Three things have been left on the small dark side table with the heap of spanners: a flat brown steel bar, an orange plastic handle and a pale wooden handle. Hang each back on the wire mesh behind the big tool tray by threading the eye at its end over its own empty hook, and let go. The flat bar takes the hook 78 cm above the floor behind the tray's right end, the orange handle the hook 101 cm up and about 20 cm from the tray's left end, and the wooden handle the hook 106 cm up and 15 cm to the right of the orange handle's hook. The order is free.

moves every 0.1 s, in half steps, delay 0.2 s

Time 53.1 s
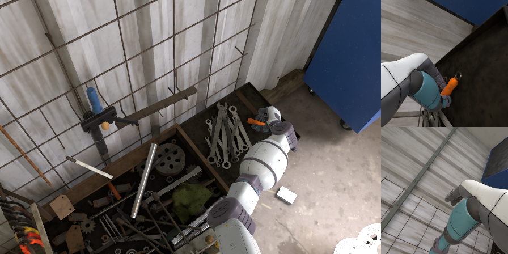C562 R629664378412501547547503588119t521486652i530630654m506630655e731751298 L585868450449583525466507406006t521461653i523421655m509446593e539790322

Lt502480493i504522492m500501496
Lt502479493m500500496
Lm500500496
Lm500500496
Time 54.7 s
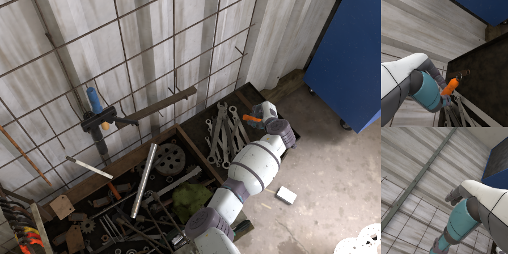C562 R629664378412501547547503588119t521486652i530630654m506630655e731751298 L571845441453584526479518404005t521460652i525425654m509444579e518794312

L408460436520468485500
L409460438520468485500
L407458438520468485500
L408460436520470485500
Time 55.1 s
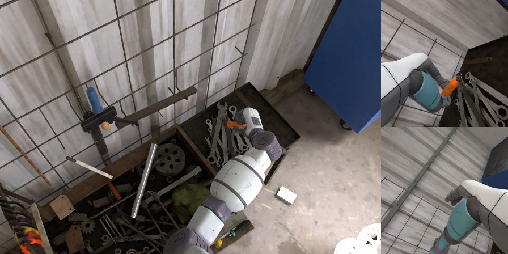C562 R629664378412501547547503588119t521486652i530630654m506630655e731751298 L553837429458586529502533405005t521460652i525425654m509444579e504799297

L408458436520470485500e448508428
L408460436520468485500e452504428
L407460438520468485500e458504430
L409460438520468485500e463504426
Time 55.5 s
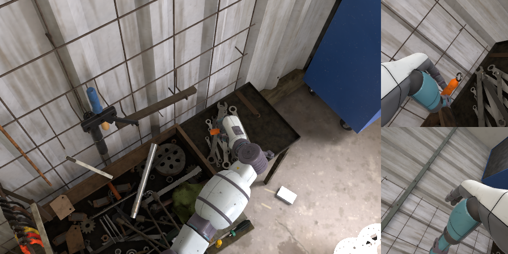C562 R628664378412501547547503588119t521486652i530630654m506630655e731751298 L535828416463587533525544414005t521460652i525425654m509444579e493801282

L408462436520470485500e465502427
L408458436520468485500e470500428
L408460436520468485500e474500429
L408460436520468485500e478500429
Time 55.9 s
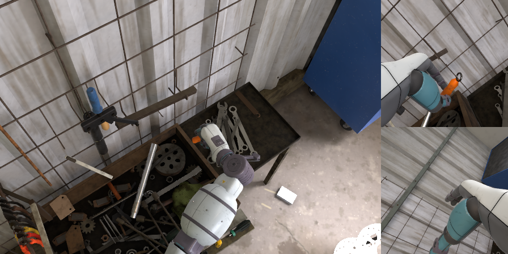C562 R629664378412501547547503588119t521486652i530630654m506630655e731751298 L516820404466586538547550428005t521460652i525425654m509444579e485801267

L408460436520470485500e480498430
L408460436520470485500e486498432
L408460436520468485500t505479493e489500434
L408460436520468482500e495500436
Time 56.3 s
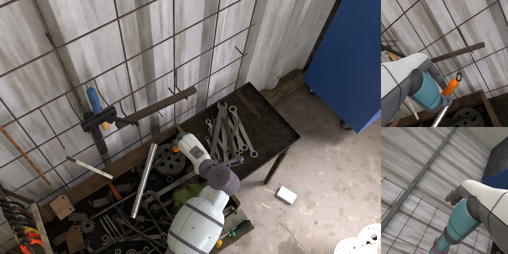C562 R629664378412501547547503588119t521486652i530630654m506630655e731751298 L500812394468585542564552444005t521460652i525425654m509444579e481800257

L408460436520468482500e499500438
L408460436520468485500e505500440
L409462435520468485500e510504444
L409462435520468485500e514504449
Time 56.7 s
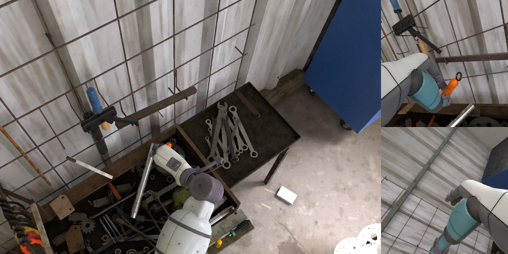C562 R629664378412501547547503588119t521486652i530630654m506630655e731751298 L480803380470582548582548469005t522460653i525425654m509444579e479800240

L408462436520468485500e516506453
L408460436520468485500e518506459
L408460436520468482500e519508465
L409460435520468482500e522508472
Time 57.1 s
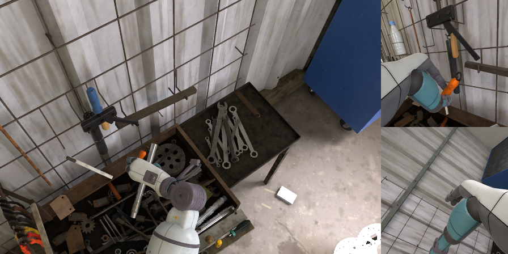C562 R629664378412501547547503588119t521486652i530630654m506630655e731751298 L464795369469579552590542490005t522460653i525425654m509444579e481800232

L409460438520468485500e522510479
L408462439520470485500e519510486
L407464445517472485500e515508496
L409470466514478487500e502502511
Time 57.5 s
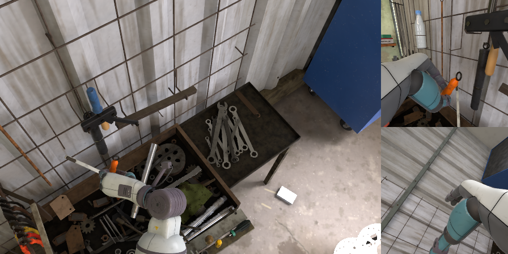C562 R629664378412501547547503588119t521486652i530630654m506630655e731751298 L443786356467575557594528517005t522460653i525425654m509444579e485802225

L413478489509484494500e487496523
L423490510504490498500e476492527
L432492521e473488528
L448494522e476488525
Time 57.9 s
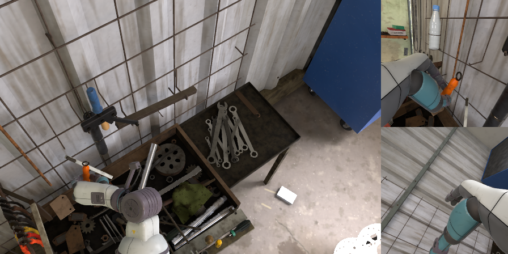C562 R629664378412501547547503588119t521486652i530630654m506630655e731751298 L428781352466573559594521529005t522460653i525425654m509444579e485802227

L463498515
L481500506
L493496503
hold
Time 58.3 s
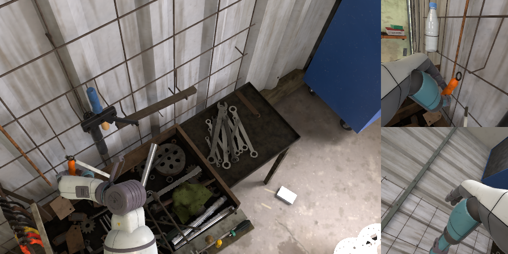C562 R628664378412501547547503588119t521486652i530630654m506630655e731751298 L418781356465573558593520530005t522460653i525425654m509444579e480800231

L500500500
hold
L495500507
L488500518502500501500
L480500525501500503500
L479500527501502503500
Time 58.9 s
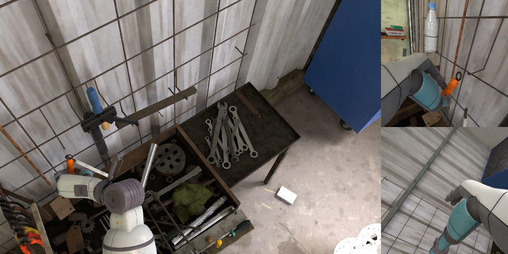C562 R629664378412501547547503588119t521486652i530630654m506630655e731751298 L417780357465573559593521530005t522460653i525425654m509444579e480800232

L481502524
L488502518
L490506515e493494510
L491506513e493494507
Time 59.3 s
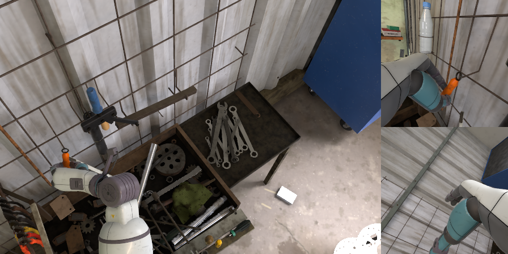C562 R628664378412501547547503588119t521486652i530630654m506630655e731751298 L413781362465572559593522529005t522460653i525425654m509444579e478799236

L490506515e494496513
L489508516501498496500e495498518
L489504519500498493500
L489502519500498493500
